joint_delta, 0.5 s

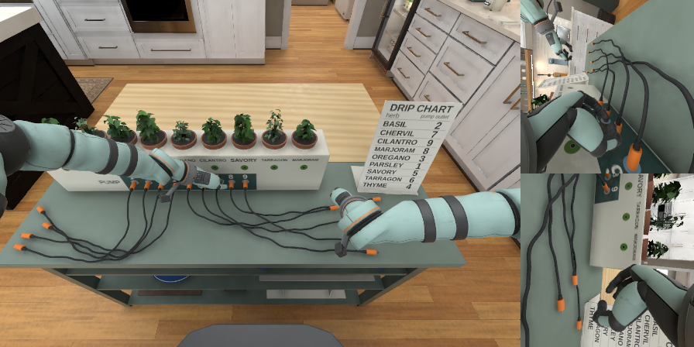R joints 64 61 -89 127 41 -102 88, 447 -236 898, 29 -57 -77, 89 45 0, 8, tips 15 25 91, 15 54 92, 5 37 62. L joints 89 46 -123 81 28 17 8, 556 136 843, 52 -8 -85, 16 99 0, 5, tips 18 -28 89, 15 -52 91, 6 -38 53. Torso joints 286. Base. Head 0 45. Camera 119 0 1411, 65 0 -76, 0 -100 0

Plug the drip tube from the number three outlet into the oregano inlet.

R500500500499500501499501t500501499m500500500 L610639492757529378536503t497502500i499498500m500501508 B500500500
